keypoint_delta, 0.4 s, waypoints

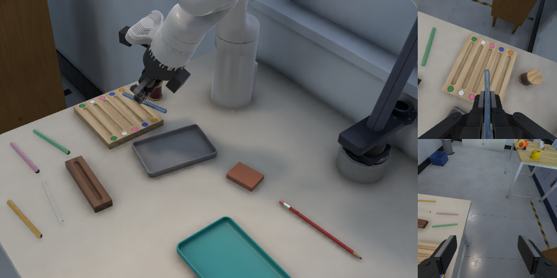R -303 418 974, -62 60 -50, -68 -11 72, 85. L -105 592 809, -39 87 31, 51 -7 86, 7. Camera 688, 3 66 75, 100 -5 0

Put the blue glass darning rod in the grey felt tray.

R500500500500500499500500500 L555509459474499472494500479
